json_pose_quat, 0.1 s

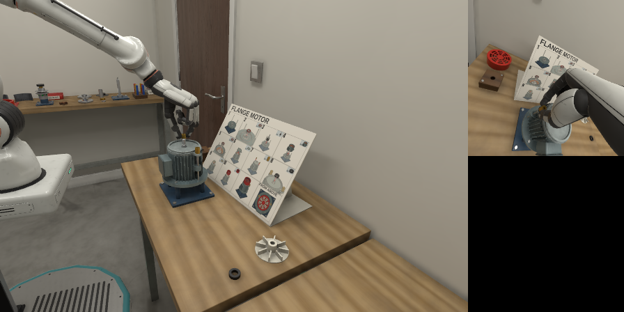R 585 7 196, 2 0 -100, 99 -14 1, 0, tips 19 50 177, 27 80 178, 10 63 99, -13 58 89, -31 58 80. Base. Camera 459 -889 512, 30 86 -41, 95 -32 3
{"arm": {"position": [0.585, 0.007, 0.196], "rotation": [0.004, 0.756, 0.654, 0.006], "gripper": 0.000, "thumb": [0.019, 0.050, 0.177], "index": [0.027, 0.080, 0.178], "middle": [0.010, 0.063, 0.099], "ring": [-0.013, 0.058, 0.089], "little": [-0.031, 0.058, 0.080]}, "base": [0.000, 0.000, 0.000]}

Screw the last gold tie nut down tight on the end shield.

{"arm": {"position": [0.584, 0.005, 0.197], "rotation": [0.005, 0.756, 0.654, 0.006], "thumb": [0.026, 0.062, 0.173], "index": [0.024, 0.070, 0.175], "middle": [0.010, 0.063, 0.098], "ring": [-0.014, 0.058, 0.089], "little": [-0.030, 0.058, 0.080]}}
